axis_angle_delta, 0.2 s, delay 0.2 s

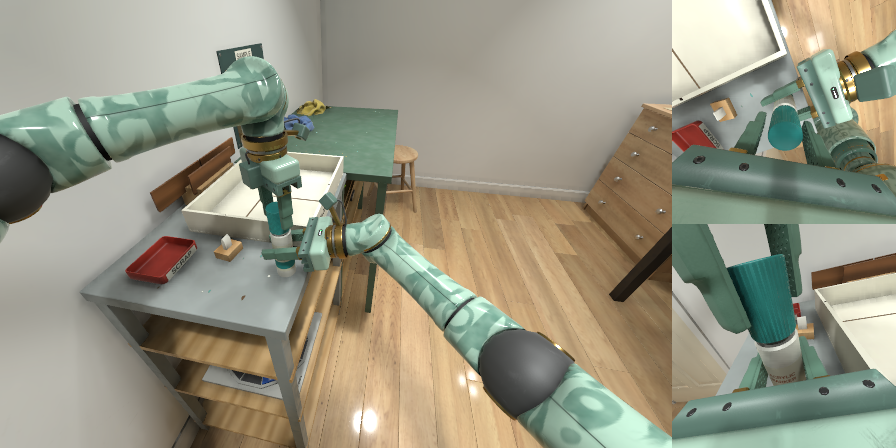R 616 195 71, -2 98 -19, 100 2 1, 39. L 618 175 148, 0 -1 -100, -64 -77 1, 49. Base. Camera 218 12 443, 79 11 -60, 13 -99 0

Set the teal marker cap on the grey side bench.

right position: 0.0 0.0 0.0; gripper: 2.4
left position: 0.0 0.0 0.0; rotation: 0.00 -0.01 -1.00 50.0
base: 0.0 0.0 0.0
